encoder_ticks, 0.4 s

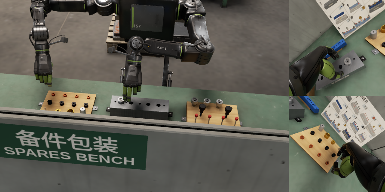R joints 64 87 -63 108 85 -55 7, 454 -410 892, 0 0 -100, 96 27 0, 12, tips 17 28 106, 18 66 108, 6 43 74, -10 40 66, -22 39 60. L joints 83 11 -81 98 47 -94 82, 500 -46 905, 0 -2 -100, -100 0 0, 51, tips 15 -14 124, 24 -79 125, 7 -80 125, -10 -40 66, -21 -39 59. Torso joints 333. Base. Camera 1545 74 1869, -73 -3 -68, -8 100 4
2774,3036,1331,3279,3013,1426,2123,12,17,28,106,18,66,108,6,43,74,-10,40,66,-22,39,60,2998,2178,1127,3166,2588,984,2986,51,15,-14,124,24,-79,125,7,-80,125,-10,-40,66,-21,-39,59,333,0,0,2048

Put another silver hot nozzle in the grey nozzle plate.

2776,3036,1333,3277,3015,1423,2121,12,17,28,106,17,66,108,6,44,74,-10,40,67,-21,39,59,2996,2387,1141,3327,2625,1008,2948,51,15,-13,124,24,-80,126,7,-80,125,-10,-41,65,-21,-39,58,331,0,0,2048
